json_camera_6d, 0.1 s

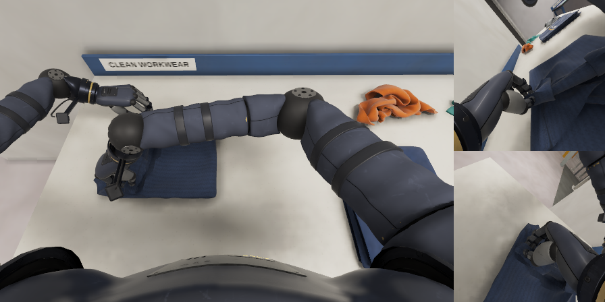R -256 83 546, 10 50 86, -99 5 9, 4, tips 16 41 123, 21 60 126, 4 59 125, -13 56 123, -27 55 109. L -259 -104 654, 37 42 83, -92 28 27, 1, tips 17 -44 122, 21 -61 126, 4 -60 125, -13 -54 122, -27 -56 110. Base. Head 0 60. Camera 1386, 0 -50 -87
{"right": {"position": [-0.256, 0.083, 0.546], "rotation": [-0.001, 0.867, -0.498, -0.995, 0.051, 0.092], "gripper": 0.004, "thumb": [0.016, 0.041, 0.123], "index": [0.021, 0.060, 0.126], "middle": [0.004, 0.059, 0.125], "ring": [-0.013, 0.056, 0.123], "little": [-0.027, 0.055, 0.109]}, "left": {"position": [-0.259, -0.104, 0.654], "rotation": [0.116, 0.865, -0.488, -0.923, 0.276, 0.270], "gripper": 0.001, "thumb": [0.017, -0.044, 0.122], "index": [0.021, -0.061, 0.126], "middle": [0.004, -0.060, 0.125], "ring": [-0.013, -0.054, 0.122], "little": [-0.027, -0.056, 0.110]}, "base": [0.000, 0.000, 0.000], "head": [-0.001, 1.051]}

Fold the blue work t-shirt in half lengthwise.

{"right": {"position": [-0.267, 0.086, 0.550], "rotation": [-0.002, 0.867, -0.498, -0.995, 0.050, 0.091], "gripper": 0.000, "thumb": [0.018, 0.061, 0.114], "index": [0.020, 0.045, 0.120], "middle": [0.005, 0.052, 0.122], "ring": [-0.012, 0.054, 0.122], "little": [-0.027, 0.055, 0.109]}, "left": {"position": [-0.269, -0.102, 0.658], "rotation": [0.116, 0.865, -0.488, -0.922, 0.276, 0.270], "gripper": 0.000, "thumb": [0.017, -0.061, 0.114], "index": [0.020, -0.045, 0.120], "middle": [0.004, -0.054, 0.122], "ring": [-0.013, -0.053, 0.121], "little": [-0.027, -0.056, 0.110]}, "base": [0.000, 0.000, 0.000], "head": [-0.001, 1.051]}
